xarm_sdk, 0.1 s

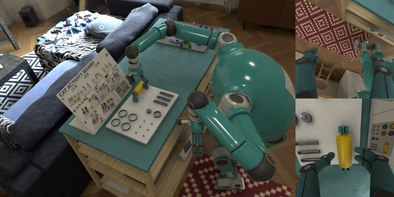R 583 -56 899, 1 2 -100, 92 -38 0, 50, tips 0 -34 146, 12 33 147, -12 33 147. L 241 378 1007, 0 0 -100, 0 -100 0, 126, tips 0 75 145, 12 -74 147, -12 -74 147. Base. Camera 230 996 1923, 20 -66 -72, -98 -14 -14
right.set_servo_cartesian([583.3, -55.5, 899.0, 179.9, -1.0, 67.4])
right.set_gripper_position(334)
right.move_thumb(0.0, -34.0, 145.5)
right.move_index(11.5, 32.6, 147.0)
right.move_middle(-11.5, 32.6, 146.7)
left.set_servo_cartesian([241.4, 377.9, 1007.3, 180.0, -0.1, 0.0])
left.set_gripper_position(850)
left.move_thumb(0.0, 75.1, 145.4)
left.move_index(11.5, -74.0, 146.6)
left.move_middle(-11.5, -74.0, 146.6)
base.move(0.0, 0.0, 0.0)

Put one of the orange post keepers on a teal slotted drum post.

right.set_servo_cartesian([579.3, -64.9, 922.3, 179.9, -1.0, 68.7])
right.set_gripper_position(338)
right.move_thumb(0.0, -34.4, 145.5)
right.move_index(11.5, 33.0, 147.0)
right.move_middle(-11.5, 33.4, 146.7)
left.set_servo_cartesian([241.5, 378.1, 1007.4, 180.0, -0.1, 0.0])
base.move(0.0, 0.1, 0.0)
